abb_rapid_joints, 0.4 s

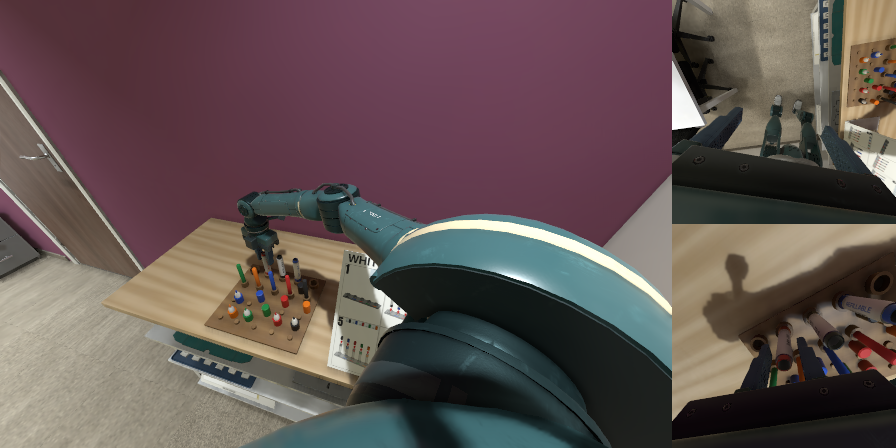R joints 75 32 -92 42 89 -73 93, 601 -348 90, 1 0 -100, -99 -12 -1, 36. L joints 125 38 -97 105 -60 98 -113, 393 140 443, 0 0 -100, 0 -100 0, 110. Torso joints 480. Base. Head -52 36. Camera 83 -69 624, 50 -64 -59, -79 -62 0
T_ROB_R: MoveAbsJ [74.6,32.5,-91.7,42.1,88.8,-73.2,93.1], vmax, fine, tool0;
T_ROB_R: g_MoveTo 36.0;
T_ROB_L: MoveAbsJ [125.0,38.3,-96.6,104.7,-59.7,97.8,-113.0], vmax, fine, tool0;
T_ROB_L: g_MoveTo 110.0;
Set_torso [480.2];
Set_base [0.0,0.0,0.0];
Set_head [-52.0,36.0];

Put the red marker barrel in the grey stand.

T_ROB_R: MoveAbsJ [74.6,32.6,-91.7,42.4,88.7,-73.2,93.3], vmax, fine, tool0;
T_ROB_R: g_MoveTo 15.0;
Set_base [0.0,0.1,0.0];
